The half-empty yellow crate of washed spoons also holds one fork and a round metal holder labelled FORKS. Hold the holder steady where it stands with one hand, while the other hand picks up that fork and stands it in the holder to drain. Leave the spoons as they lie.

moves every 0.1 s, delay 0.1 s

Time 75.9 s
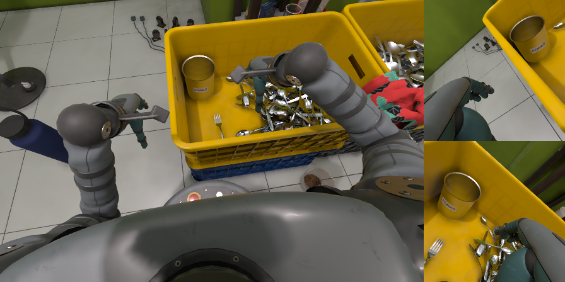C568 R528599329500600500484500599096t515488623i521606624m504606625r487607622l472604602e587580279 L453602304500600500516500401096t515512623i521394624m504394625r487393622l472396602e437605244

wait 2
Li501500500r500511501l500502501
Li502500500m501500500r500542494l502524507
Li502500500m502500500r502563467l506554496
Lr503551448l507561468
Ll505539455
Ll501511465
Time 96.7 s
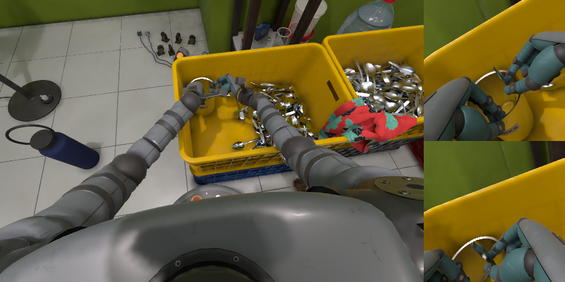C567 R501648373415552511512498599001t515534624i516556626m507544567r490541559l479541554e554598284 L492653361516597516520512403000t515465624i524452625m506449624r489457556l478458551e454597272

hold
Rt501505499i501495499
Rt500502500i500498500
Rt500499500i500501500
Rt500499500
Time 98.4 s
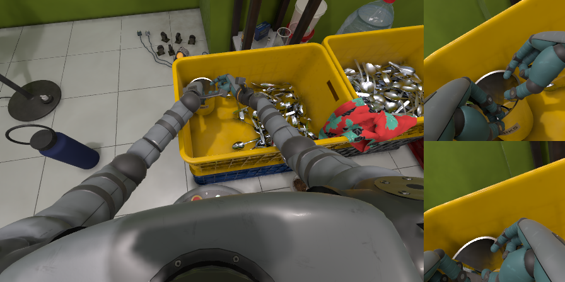C567 R501648373415551512512498599017t515524624i515569626m506543574r490541565l478540558e554598284 L492653361516597516520512403000t515465624i523451625m506449624r489457556l478458551e454596272

R501498499r500499501l501500501
R505496498l501500501
R511492498
R519483497l500499501
R524474496t501498500i500502500
R520467495t501492500i500507500
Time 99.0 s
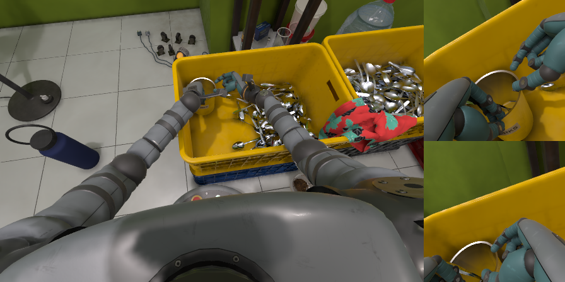C567 R508643372415552512512498599017t515524624i515569626m506543574r490540566l479539560e560598282 L492653361516597516520512403000t515465624i523451625m506449624r489457556l478458551e455597272

R512462497t500487500i500513500e536484500 Lt501493498i500502499m500503498
R502463498t500484500i500516500 Lt500498500i500501500m500501500
R495468499499500501500t500487500i500513500 Lt500501500i500499500m500499500
R492477500 Lt500501500m500499500
R493486500 Lt500502500i500498500m500498500
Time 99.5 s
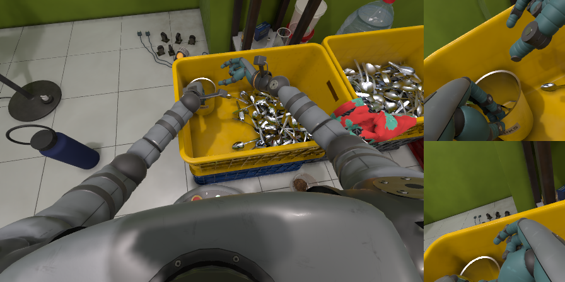C567 R511626371415552511512498599044t515507625i515588626m506543574r490540566l478539560e577592282 L492653361516597516520512403002t515466624i524450625m506448625r489457556l478458551e454596272

R496493499 Lt500502500i500497500m500497500
L500498499t500505500i500493500m500492500r500501501l500501501
L500494499t500510500i500485500m500487500r500502504l500500503
L499489499i500485500m500488501r500501504l501502505
L500480499t500504500i500489500l501501503
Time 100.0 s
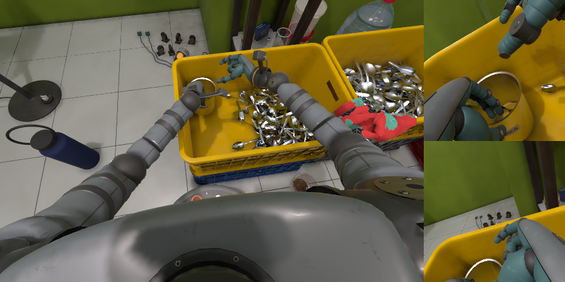C567 R510623371415551511512499599047t515504625i515589626m506543574r490540566l478539560e578591283 L492651361516597516520512403020t515474624i524440625m507437625r490459559l478459553e454597272

L501471500t500498500i500497500m500498500r500501505l501502504
L502466501t500503500i500494500m500495500r500501505
L502465501t500509500i500489500m500490500l501501503
L503465502t500515500i500485500m500485500
L504465502t500517500i500483500m500483500l500500501
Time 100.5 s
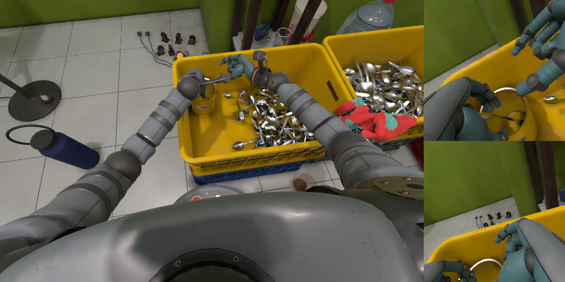C567 R510623371415551511512499599047t515504625i515589626m506543574r490540566l478539560e578591283 L493635361516597516520513403040t515481624i524425625m507426625r490460565l479461559e452596273

L505469502
L505473502t500507500m500493500
L504481501e500492509
L502488501
L500495500
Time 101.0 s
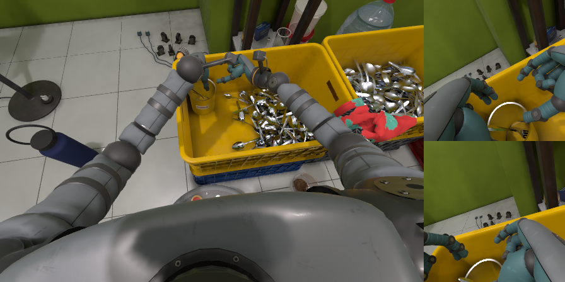C567 R510623371415551511512499599047t515504625i515589626m506543574r490540566l478539560e578591283 L495621363516597516520512403069t515496625i524411625m507411625r490460566l478461559e452591278

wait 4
R499499499
hold
hold
R499498499
hold
hold
hold
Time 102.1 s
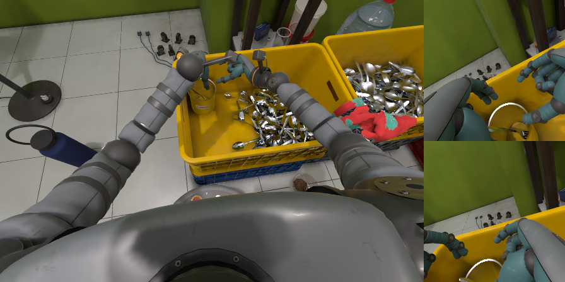C567 R509623371415551511512499599047t515504625i515589626m506543574r490540566l478539560e578591283 L495621363516597516520512403070t515496625i524411625m507411625r490460566l478461559e452591278

hold
hold
hold
hold
hold
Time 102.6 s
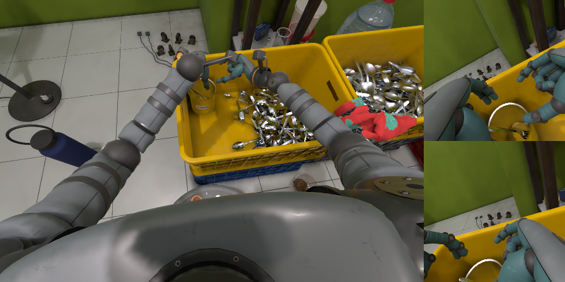C567 R509623371415551511512499599047t515504625i515589626m506543574r490540566l478539560e578591283 L495621363516597516520512403070t515496625i524411625m507411625r490460566l478461559e452591278

hold
hold
hold
hold
hold
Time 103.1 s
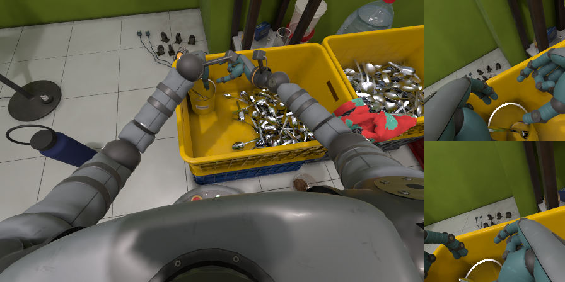C567 R509623371415551511512499599047t515504625i515589626m506543574r490540566l478539560e578591283 L495621363516597516520512403070t515496625i524411625m507411625r490460566l478461559e452591278

done
